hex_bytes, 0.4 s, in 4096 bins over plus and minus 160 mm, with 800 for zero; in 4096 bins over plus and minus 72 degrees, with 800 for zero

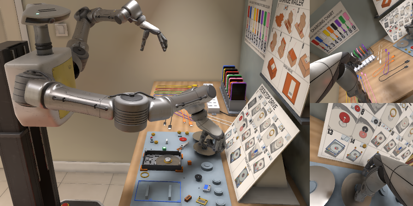R 210 636 1028, -11 99 6, 85 12 -51, 18, tips 16 28 122, 17 77 125, 7 47 80, -11 43 71. L -18 327 1558, 0 100 0, -100 0 9, 104, tips 9 10 133, 25 -112 135, 6 -113 135, -11 -113 131. Base. Camera 662, -1 38 92, 100 2 0

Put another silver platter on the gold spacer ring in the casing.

7F87E97DA6E48007FFD638008008007FA7FB7F0800800800800800800800800800800800800000800800800800800800800800800800800800800800800
